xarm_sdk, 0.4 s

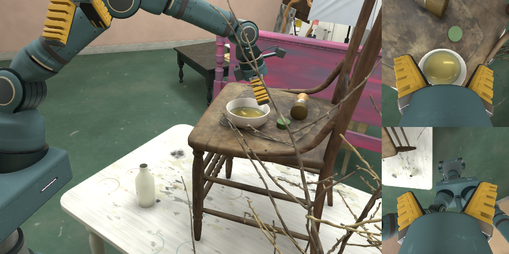R 388 63 1387, 0 0 -100, 0 -100 0, 87. L 634 528 1116, 33 11 -94, 31 -95 0, 87. Camera 795 -437 1557, -32 80 -50, 93 37 -1
right.set_servo_cartesian([388.3, 62.7, 1387.4, -180.0, -0.1, 0.1])
right.set_gripper_position(848)
left.set_servo_cartesian([634.3, 528.5, 1115.5, -179.9, -20.6, 18.2])
left.set_gripper_position(847)

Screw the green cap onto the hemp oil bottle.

right.set_servo_cartesian([388.2, 62.8, 1387.5, -180.0, 0.0, 0.1])
left.set_servo_cartesian([699.5, 532.3, 1111.9, -179.9, -16.9, 18.2])
